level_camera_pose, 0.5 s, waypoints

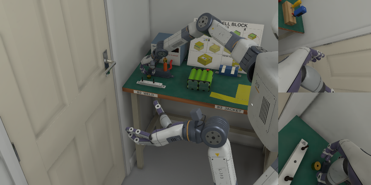R 1 1030 1628, 9 98 18, -89 0 46, 37, tips 15 21 124, 23 73 125, 7 73 125, -10 40 66, -21 39 60. L -22 626 734, -61 -8 79, 73 -44 52, 96, tips 15 12 123, 21 -106 124, 4 -106 125, -13 -107 122, -28 -104 102. Camera 1073, -3 59 81, 100 6 0
R500758657509598518411500546037t500500500i500500500m500500500r500500500l500500500 L494657433439492579573456552096t500500500i500500500m500500500r500500500l500500500

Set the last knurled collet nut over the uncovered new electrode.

R500760657509598518411500546037l500500499
